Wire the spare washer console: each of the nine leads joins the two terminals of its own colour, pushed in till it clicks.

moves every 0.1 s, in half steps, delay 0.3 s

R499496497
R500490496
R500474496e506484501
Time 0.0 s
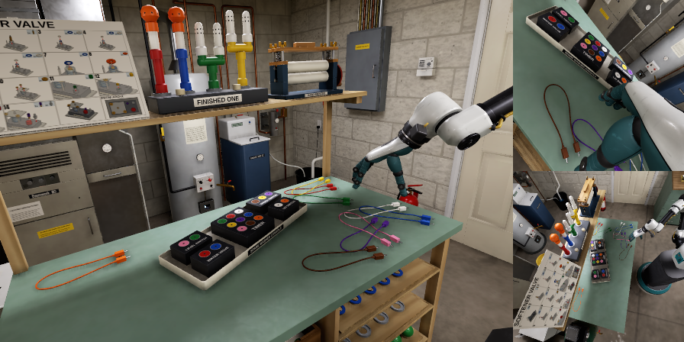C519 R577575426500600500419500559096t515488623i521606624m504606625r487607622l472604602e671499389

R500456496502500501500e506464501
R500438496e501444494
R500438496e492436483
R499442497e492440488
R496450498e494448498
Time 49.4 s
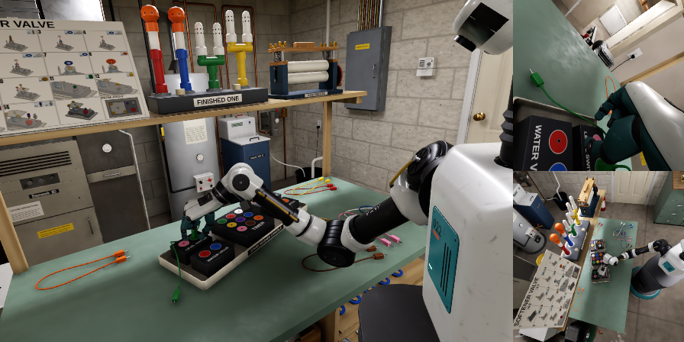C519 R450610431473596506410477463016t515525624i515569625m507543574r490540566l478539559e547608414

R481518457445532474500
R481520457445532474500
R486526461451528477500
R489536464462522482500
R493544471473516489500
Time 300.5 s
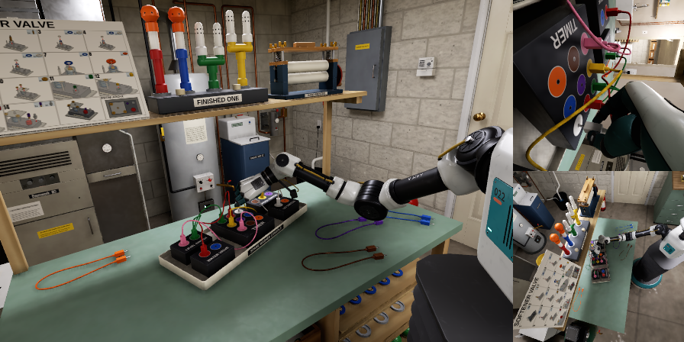C519 R480615496440568543438495422001t514536624i516559625m506545563r490543556l478542551e586596450

Rt504522492i504478491m500500501l501500501
Rt505532485i506468484
R503506501t506533484i507468483
R503510501i506467482m500500499
R503514501
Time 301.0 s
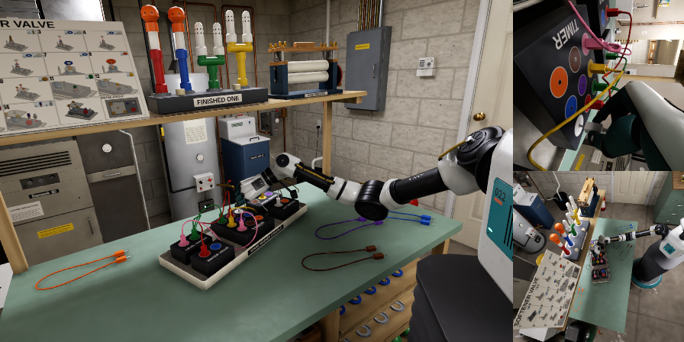C519 R480615496440568543438495422001t514536624i516559625m506545563r490543556l478542551e586596450

R503518501i507467482
R504522502
R505520504
R507522503
R506526506
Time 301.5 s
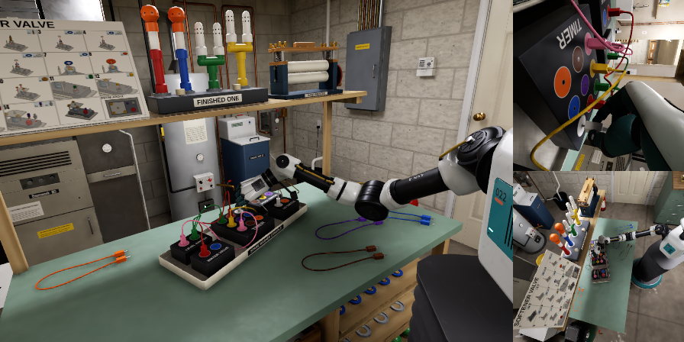C519 R480616496440567543438494422000t514537624i516559625m506545563r490543556l479542551e586596450

R506530506
R506532506
hold
hold
Rt508530485l500500499
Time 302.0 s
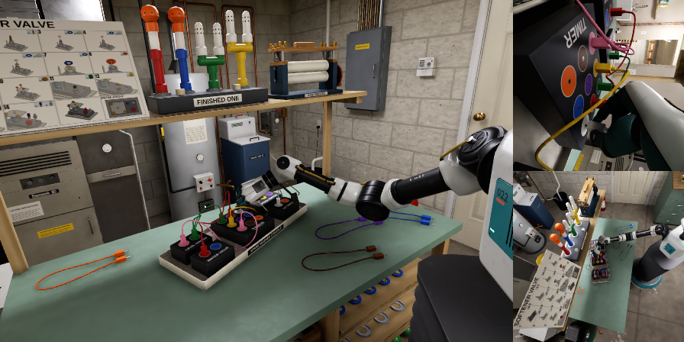C519 R480617496439567543438494422000t511538623i515560625m506545563r490543556l479542551e586596450

hold
hold
hold
R502512503t505515494i503481493
R501504502t501500500i500499500
